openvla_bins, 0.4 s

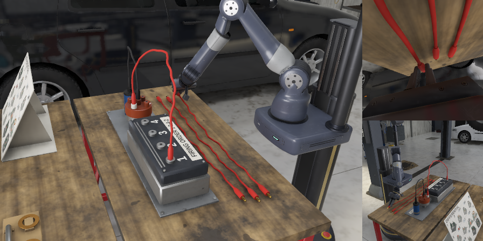R -16 -140 1763, -29 32 90, -92 16 -35, 15. Base. Camera 779, 3 -87 -49

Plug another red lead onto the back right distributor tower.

123 97 99 78 145 143 0 128 128 128
